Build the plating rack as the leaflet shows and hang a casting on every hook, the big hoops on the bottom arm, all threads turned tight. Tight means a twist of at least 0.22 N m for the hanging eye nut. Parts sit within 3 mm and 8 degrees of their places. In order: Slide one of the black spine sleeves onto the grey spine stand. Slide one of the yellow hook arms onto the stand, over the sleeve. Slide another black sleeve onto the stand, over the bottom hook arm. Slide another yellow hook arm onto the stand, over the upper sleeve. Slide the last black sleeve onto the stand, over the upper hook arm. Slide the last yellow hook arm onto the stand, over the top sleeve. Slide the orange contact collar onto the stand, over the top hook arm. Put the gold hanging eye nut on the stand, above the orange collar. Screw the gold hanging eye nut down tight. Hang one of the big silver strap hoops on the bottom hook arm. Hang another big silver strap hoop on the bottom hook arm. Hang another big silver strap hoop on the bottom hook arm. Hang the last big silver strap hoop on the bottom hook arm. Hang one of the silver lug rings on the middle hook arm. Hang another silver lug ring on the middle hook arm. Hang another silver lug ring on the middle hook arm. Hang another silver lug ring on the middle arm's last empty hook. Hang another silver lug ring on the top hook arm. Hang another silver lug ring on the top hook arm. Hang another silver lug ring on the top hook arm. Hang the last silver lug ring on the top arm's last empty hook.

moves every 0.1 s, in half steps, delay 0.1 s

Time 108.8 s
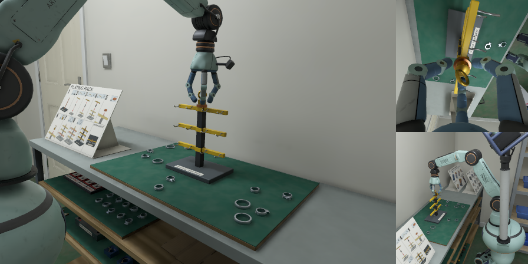C513 R506525470499600500414499449040t500472647i524514646m475514647e446437413

Rt500513500m510494500
Rt500506500i492495500m506497500
Rt500505497i496498498m505497497
Rt500513493i486492492m515491491
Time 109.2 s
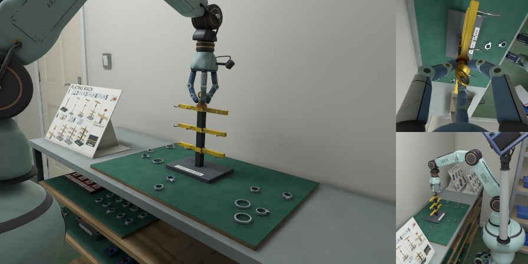C513 R506524470499600500414499449024t500481648i517510648m482511648e446437413

R500500500500508500500t500520489i478487485m523486485
R500500500500550500500t500522488i476486484m526485483
R500498500500594500500t500522488i475486483m526485483
R499498498500614500500
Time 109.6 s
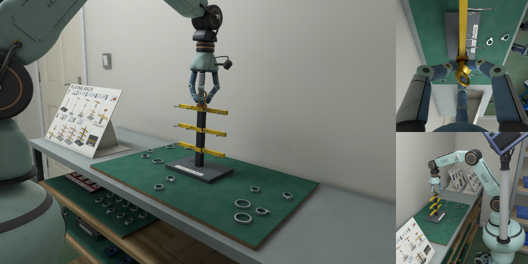C513 R506525470499600500404499474021t500483646i517509646m483510646e446437413

R498498501500616500500i474487483
R498498501500620500500m525484483
R498498501500616500500
R498498501498618501500
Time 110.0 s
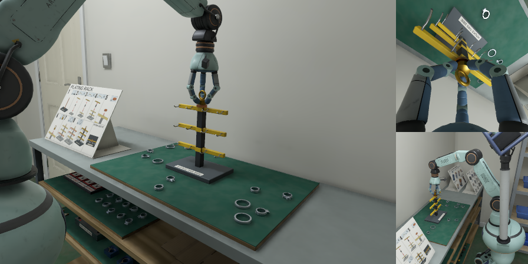C513 R506525470500600501419499559021t500483646i517509646m484510646e446436412

R498498501498616501500
R499498503500620500500
R499498503500620500500
R501498502500620500500
